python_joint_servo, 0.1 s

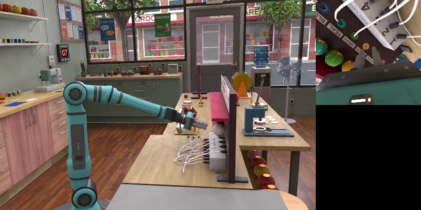R joints -29 -3 117 80 -26 -130, 740 266 135, 95 3 -30, -28 51 -82, 22. Camera 837 -1277 611, -23 95 -22, 97 23 -4
arm.servo_j([-0.506, -0.057, 2.047, 1.403, -0.455, -2.263])
arm.gripper.move(0.022)

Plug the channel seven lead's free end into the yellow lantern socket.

arm.servo_j([-0.471, -0.101, 2.081, 1.376, -0.195, -2.210])
